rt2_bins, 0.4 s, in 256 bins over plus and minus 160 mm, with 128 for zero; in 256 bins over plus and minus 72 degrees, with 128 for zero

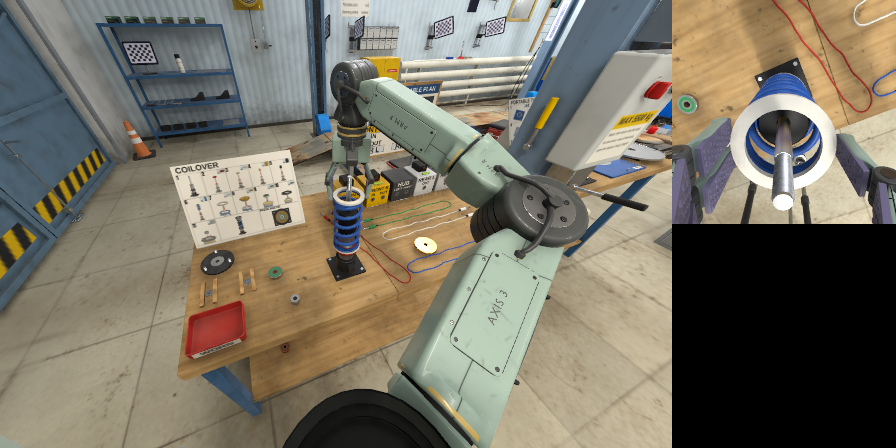R 721 139 303, 0 0 -100, 26 -97 0, 82. Base. Head 17 41. Camera 237 25 624, 72 22 -66, 30 -96 0

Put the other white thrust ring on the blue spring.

0 128 128 128 128 128 128 46 128 128 128 128 128
